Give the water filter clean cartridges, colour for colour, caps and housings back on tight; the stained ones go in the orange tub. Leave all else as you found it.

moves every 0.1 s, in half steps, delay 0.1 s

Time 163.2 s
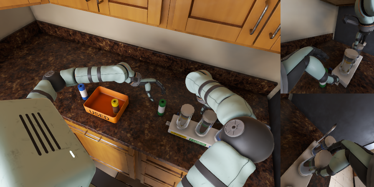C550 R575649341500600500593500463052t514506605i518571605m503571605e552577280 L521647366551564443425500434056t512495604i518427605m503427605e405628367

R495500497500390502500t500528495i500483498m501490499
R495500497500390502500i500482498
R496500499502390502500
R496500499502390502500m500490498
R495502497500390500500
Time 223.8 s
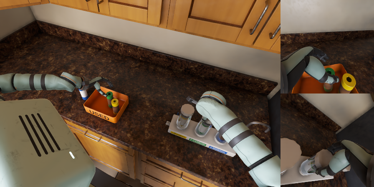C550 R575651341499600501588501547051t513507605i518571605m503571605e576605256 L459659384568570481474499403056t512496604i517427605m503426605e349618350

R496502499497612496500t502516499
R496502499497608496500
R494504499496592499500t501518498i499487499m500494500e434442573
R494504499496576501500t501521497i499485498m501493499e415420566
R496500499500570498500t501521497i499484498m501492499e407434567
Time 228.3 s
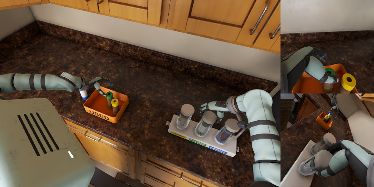C550 R575651340500600499423501564051t512506604i518570605m503570605e576619260 L459659384569570481474499404056t512496604i517427605m503426605e349618350

R496502499500580500500t504536491i499477495m501487497
R496500499500580498500
R496502501500580498500i500476495
R496502501500580500500t503532493i500478497m500488498
R496502499500580500500t503528495i500482498m500490499
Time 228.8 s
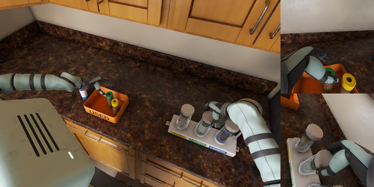C550 R575651341500600499489501599050t512508605i518570605m503570605e578613246 L459659384569570481474499404056t512496604i517427605m503426605e349618349

R494502499500580500500t502523496i499485498m500492499
R496502501500582500500t504518498i499488499m500493499
R498502500500582500500t505515499i498490499m500494499
R498502498500582500500t507514499i498491499
R498502498500584500500t508515499m499493499
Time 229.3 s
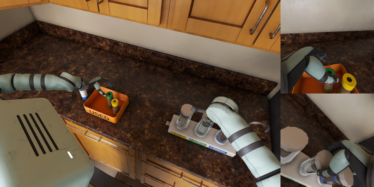C550 R575651341500600500560500580051t508507604i519570605m504571605e577608249 L459659384569570481474499403056t512496604i517427605m503426605e349618350

R498500498500580500500t511521498i497487499m499491499
R496500499500560498500t514528495i497482497m499489498
R494500501500542498500t517531494i497480497m500489498
R492500503500534500500t519528495i497482497m500492498
R492500503498530502500t522524497i496485498m500494499
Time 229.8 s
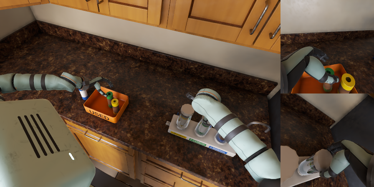C550 R575651340501600500593499537047t501509603i520569605m503568605e574604260 L459658384568570481474499404056t512496604i517427605m503426605e350618350

R496500501500498500500t521518499i496488498m499495499 L494502501
hold
Ri496488498
Rm500496499
hold
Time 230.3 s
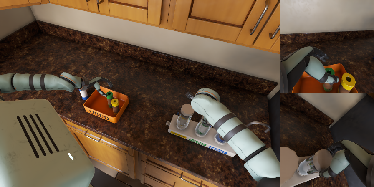C550 R576651340501600500593499538048t503508604i519569605m502568605e574604261 L459658384569570481474499403056t512496604i517427605m503426605e349618349

R496500499500500500500t518518499i497489499m500497500
hold
hold
hold
hold
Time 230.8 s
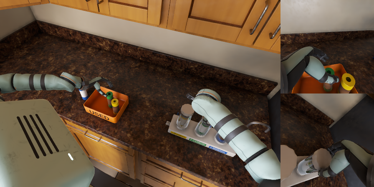C550 R576651339502600500592498539047t506508604i517569605m502567605e574604260 L459658384569570481474499404056t512496604i517427605m503426605e349618350

hold
Rt510511500i499493500m500499500 L477502508501500508500i500499500m500499500
Rt502502500i500499500m500499500 L456498515505498517500
Rt500499500i500501500m500501500 L431496525509496533500
Rt501499500i500502500m500502500 L412494534513494547500
Rt502498500i500502500m500503500 L397496538515492560500
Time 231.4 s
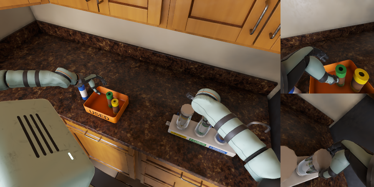C550 R576651340502600500592498538050t504506604i517570605m502567605e574604260 L448658388555583486476499403057t512496604i517426605m503426605e347613347

Rt503498500i500503500m500503500 L393498539516492568500
Rt504494500i500507500m500509500 L402504533513494561500
Rt506491501i500508500m501511500 L417510529509494549500
Rt505494501 L439520521507496533500
Rt504498501 L462524514505498519500
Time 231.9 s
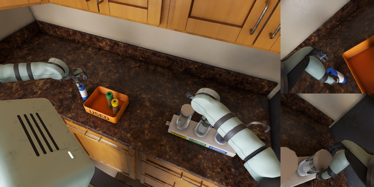C550 R576651340501600500593499538067t509498604i517578605m503577605e574604260 L422659397507600499482500402057t512496604i517426605m503426605e345606343

Rt503501500 L481518505502498510500
R496498501 L492508501
R494486501500504500500
R494472499500508500500
R494466499500514500500
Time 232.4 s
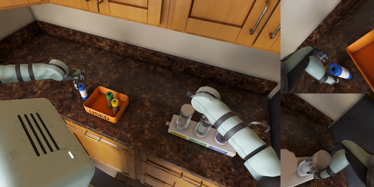C550 R576649340501600500593499536069t512498604i517580605m503580605e574603261 L419661399500600500483500401057t512496604i517426605m503426605e345606343

R498468498500524500500
R511470492500534500500
R524472486500544500500
R534478483500558500500
R541486478500570500500
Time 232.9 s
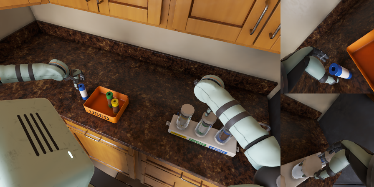C550 R580640338501600500600499505069t513498604i517580605m503580605e571597264 L419661399500600500483500401057t512496604i517426605m503426605e345606343

R547492477500574500500
R547500477500574500500e477478534
R541506478500570500500e471474537
R537510480500562498500e473488538
R528518484500548498500e477498538
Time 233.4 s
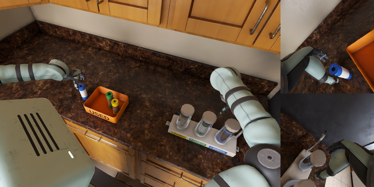C550 R593640333499600500580501441069t513498604i517580605m503580605e564588272 L419661399500600500483500401057t512496604i517426605m503426605e345606343

R518526487500536500500e479502536
R507526493500530498500e477504536
R499528496500526498500e479512538
R496530499500516498500e490520526
R494532499
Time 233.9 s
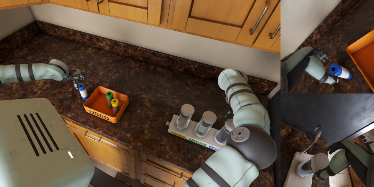C550 R598648331500600500557500418069t513498604i517580605m503580605e556586283 L419661399500600500483500401057t512496604i517426605m503426605e345606343

R496520499
R495508497502500500500
R495500497
hold
hold
